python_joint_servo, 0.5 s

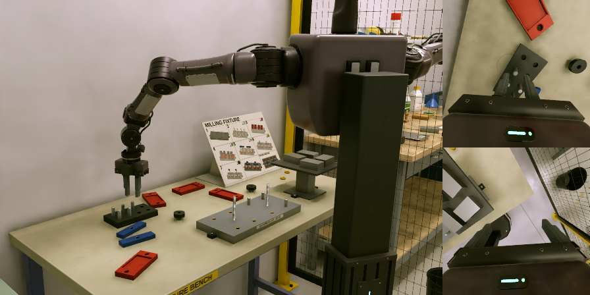R joints 116 68 -126 100 -77 8 120, 457 -389 1112, 0 0 -100, 0 -100 0, 110. L joints 82 60 -122 56 -54 17 57, 470 556 937, 0 0 -100, -59 -80 0, 30. Torso joints 909. Base. Camera -1079 734 1500, 92 -30 -25, -31 -95 1
right.servo_j([2.024, 1.180, -2.191, 1.738, -1.343, 0.133, 2.093])
right.gripper.move(0.110)
left.servo_j([1.423, 1.049, -2.128, 0.984, -0.935, 0.289, 0.988])
left.gripper.move(0.030)
torso.move(0.909)
base.move(0.000, 0.000, 0.000)

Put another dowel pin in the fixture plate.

left.servo_j([1.413, 1.043, -2.127, 0.977, -0.929, 0.290, 0.991])
